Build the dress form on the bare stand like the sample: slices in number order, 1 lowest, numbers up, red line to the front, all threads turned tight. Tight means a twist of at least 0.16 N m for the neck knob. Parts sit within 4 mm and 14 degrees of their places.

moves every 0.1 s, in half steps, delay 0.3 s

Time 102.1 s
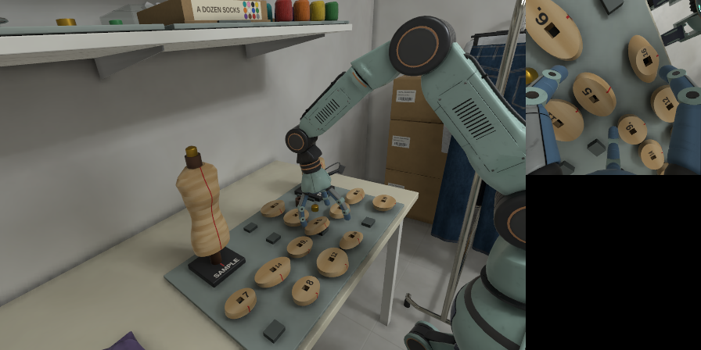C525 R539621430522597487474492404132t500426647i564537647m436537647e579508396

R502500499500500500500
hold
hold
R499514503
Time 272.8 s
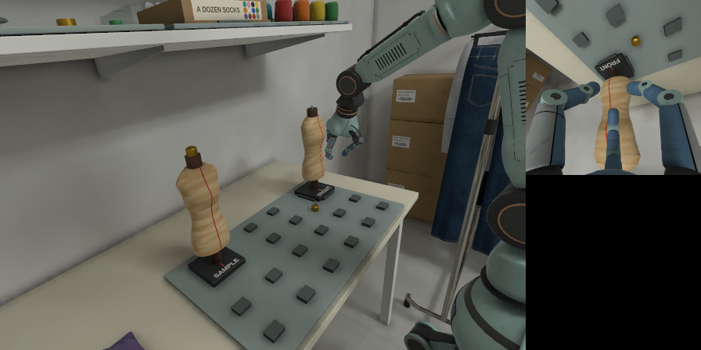C525 R552588464491591540405481523043t500471647i526515647m474515646e606493378

R457596511503516503500
R459594510503516503500
R462582512503514503500
R473556508503510501500
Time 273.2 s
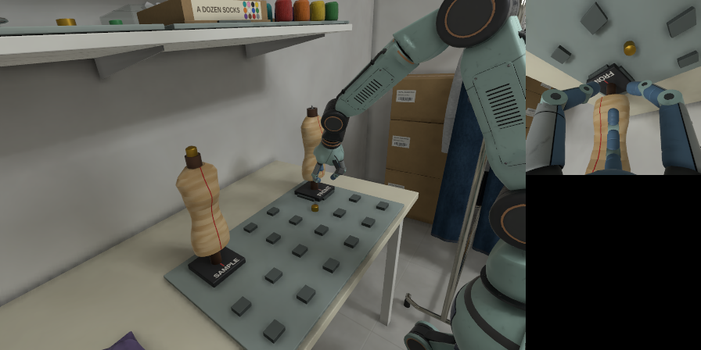C525 R544607466495590543408479532043t500471647i526515647m474515647e597497387

R486534503
R494514502
hold
hold
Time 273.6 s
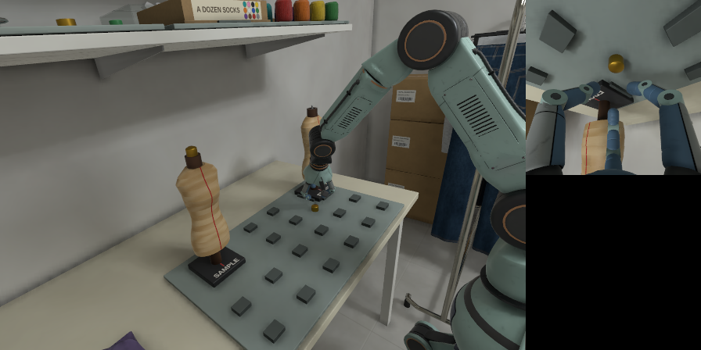C525 R537623468498589545411478540043t500471647i526515647m474515647e584507398

R500516500
R500532500500502500500
R500538500
R500536500t500501500
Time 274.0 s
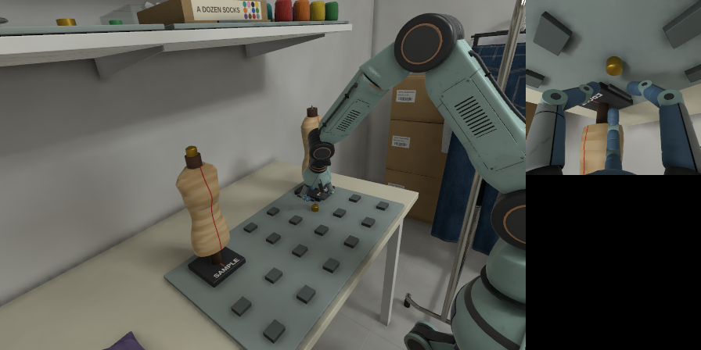C525 R537625468498589545411478540043t500471647i526515647m474515647e583508399

R500532500t500505499i495497499m505497499
R500524500t500505500i496498500m504498500
R500514500t500511500i490494500m510494500
Rt500502499i498499499m502499499
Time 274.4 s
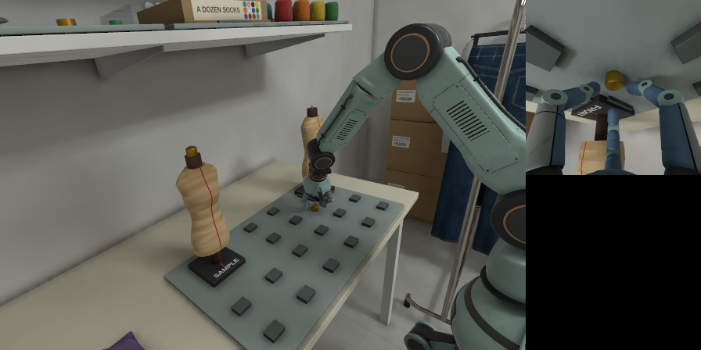C525 R537632468498589545411478541043t500471647i525515646m474515646e580511401

R500504500t500505497i494496497m506496497
hold
R500502500t500505499i494495498m504498499
Ri495495498
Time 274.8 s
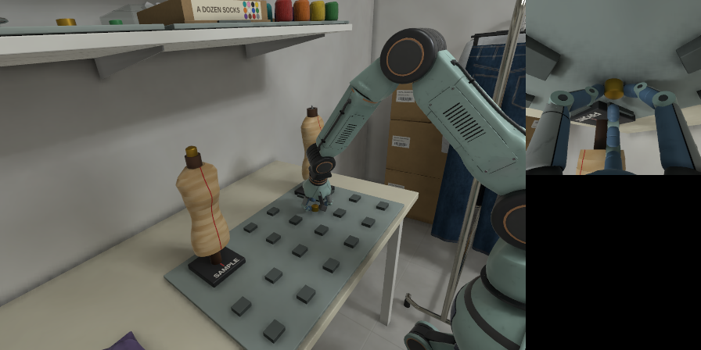C525 R537635468498589545411478541029t500477646i520513646m481511646e578512402

Ri496494498
hold
R500500500
R500498500
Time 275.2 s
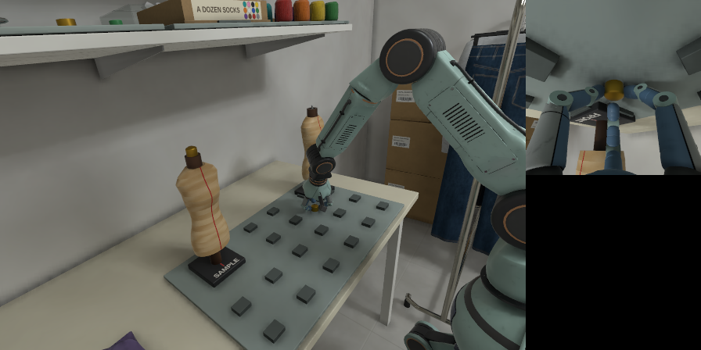C525 R537635468498589545411478541024t500479646i518513646m486509644e578513403

R500496500
R500494500
R500486500
R500480500
R500476500
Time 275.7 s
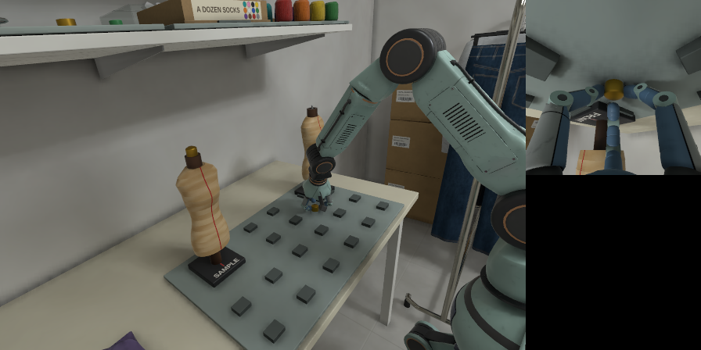C525 R537635468498589545411478541025t500478646i519512646m486509644e579512402

R500478500
R500486500
R500494500i497493498
hold
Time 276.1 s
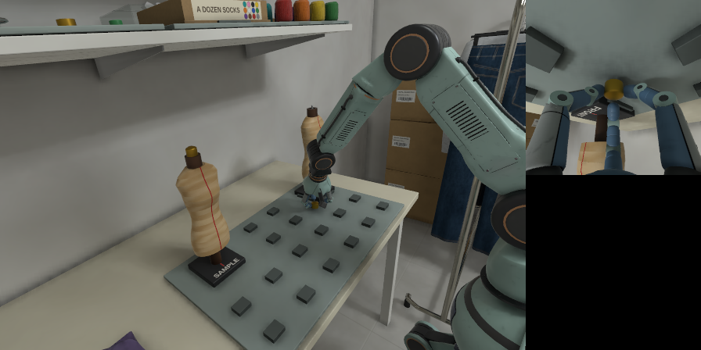C525 R537630468498589545411477541025t500478646i519512646m486509644e581510400

hold
R500476500500498500500
R501450502500496500500
R501422508500490500500
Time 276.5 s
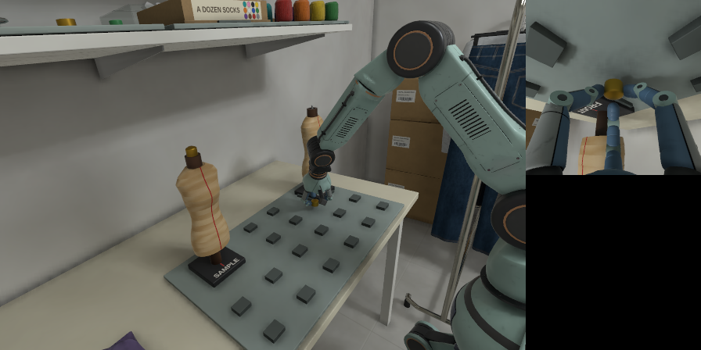C525 R537629468498589545411478541025t500478646i520511646m486509644e581510400

R503404514500482500500
R504396516500476500500
R502392518499472498500
R503392520499470498500
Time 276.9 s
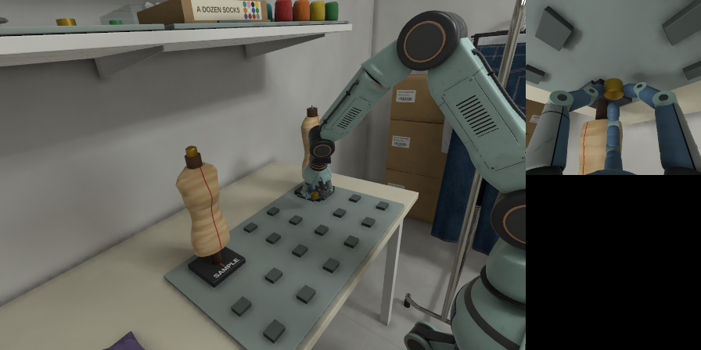C525 R537616469496589545409477535025t500478647i520511646m486508644e588503394

R503396520500470500500
R503394520502470499500
R503394520501470497500
R503394520499470498500
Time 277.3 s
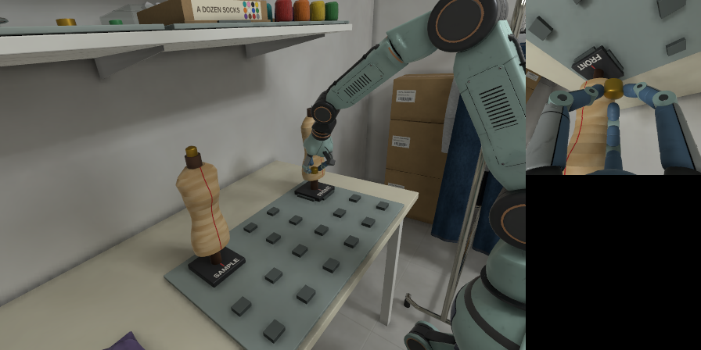C525 R537593473487589543404478516025t500478647i520511646m486509644e597497388

R504396522499470498500
R504396522502472499500
R503398527502472499500
R506410540499474498500
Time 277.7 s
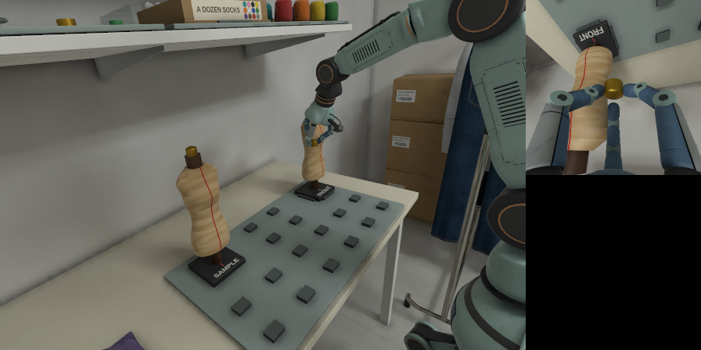C525 R538569477478589539402479494025t500478647i520511646m486509644e602495385

R508426559499476498500
R509452573500482500500
R509472580503488501500
R508490565503494501500
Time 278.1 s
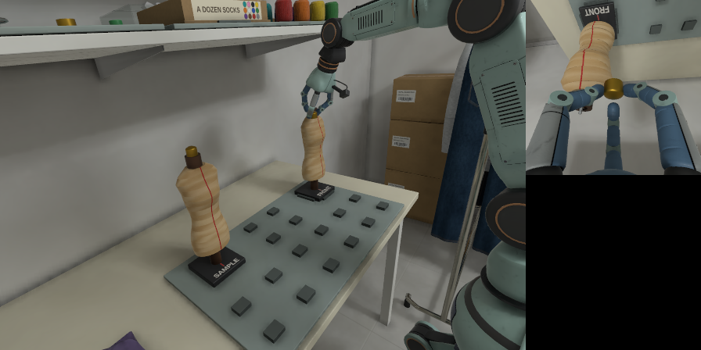C525 R539550483472589535405480476025t500478647i520511646m486509644e601496388

R505498543500498500500
R503500520
hold
hold
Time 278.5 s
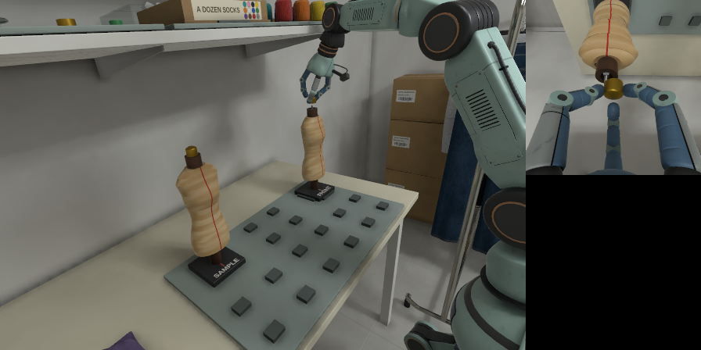C525 R541543498469589532408480466025t500478647i520511646m486509644e597503402

Rt500505498i495495498
hold
R500504500501498502500
R500510500499498504500
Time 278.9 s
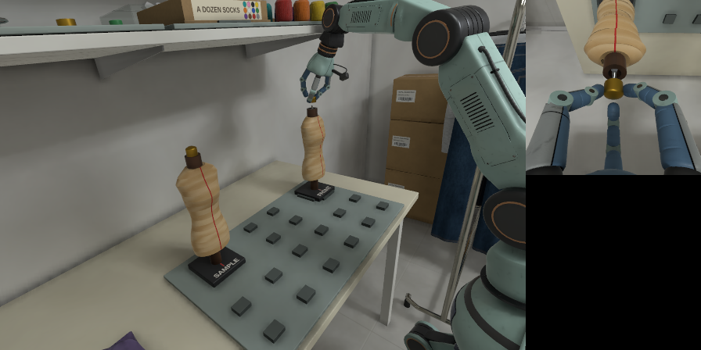C525 R541543501469589532408480466025t500478647i520511646m486509644e597505404

R500510500
R500510500499500503500
R500508500
R500508500
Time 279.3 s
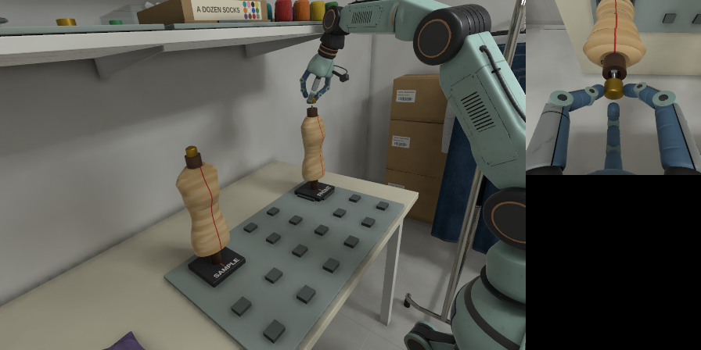C525 R541544501467589532409478465025t500478646i520512646m486509644e597505404

hold
hold
hold
R500502500
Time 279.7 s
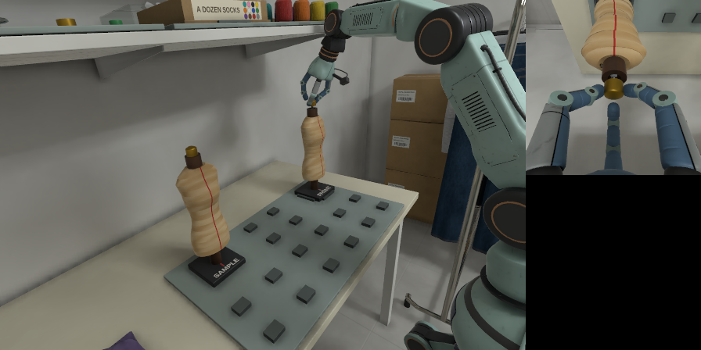C525 R541546501466589531409477465025t500478646i520512646m486509644e597505404

R500504500
R500504500
R500502500500504500500
R502502499500516500500
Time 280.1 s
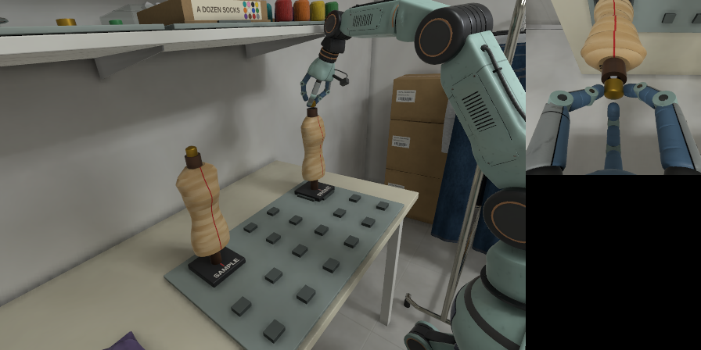C525 R541547501466589531409477465025t500478646i520512646m486509644e597504404

R502500499500528500500
R500500500499532498500
R500500500500532500500t500503499i496496498
R500500500500520500500t500501500i499498500
